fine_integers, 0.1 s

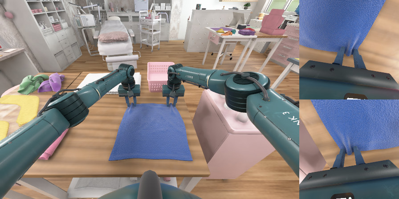R 623 -123 816, 0 -1 -100, 0 100 -1, 28. L 622 104 816, -1 -3 -100, -1 100 -3, 28. Base. Head 0 40. Camera 113 0 1279, 77 0 -64, 0 -100 0
62345,-12323,81552,-29,31406,-166,2814,62236,10378,81562,225,-31278,436,2817,0,0,0,15,6996

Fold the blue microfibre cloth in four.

62341,-11725,81152,-41,31386,-140,1814,62138,9576,81161,199,-31270,414,1817,-1,20,0,11,6995
